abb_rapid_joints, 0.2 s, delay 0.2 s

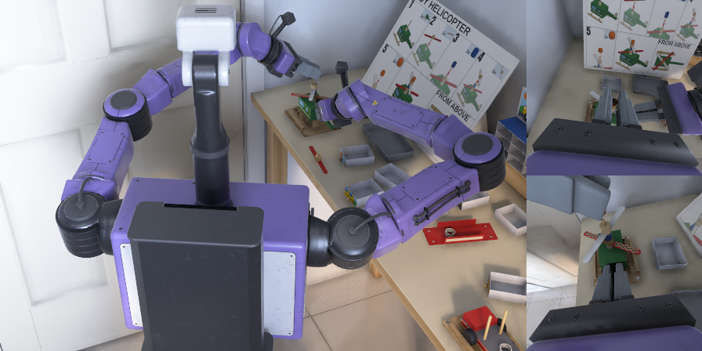R joints 124 60 59 112 68 43 22, 610 -188 57, 70 36 -62, 46 -89 0, 9. L joints 102 2 93 49 105 55 -42, 660 -161 144, 32 -78 -54, -93 -38 0, 14. Torso joints 541. Base. Camera -968 -177 1074, 79 7 -61, 8 -100 0
T_ROB_R: MoveAbsJ [124.1,60.1,59.2,112.0,68.2,42.7,22.1], vmax, fine, tool0;
T_ROB_R: g_MoveTo 9.1;
T_ROB_L: MoveAbsJ [101.5,1.7,93.0,48.9,104.9,54.8,-41.6], vmax, fine, tool0;
T_ROB_L: g_MoveTo 14.0;
Set_torso [540.7];
Set_base [0.0,0.0,0.0];

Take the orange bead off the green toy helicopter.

T_ROB_R: MoveAbsJ [124.4,58.4,59.0,110.2,71.7,45.2,18.8], vmax, fine, tool0;
T_ROB_R: g_MoveTo 0.0;
T_ROB_L: MoveAbsJ [102.2,0.8,93.3,47.2,105.1,56.0,-42.4], vmax, fine, tool0;
T_ROB_L: g_MoveTo 0.0;
Set_base [0.1,0.0,0.0];
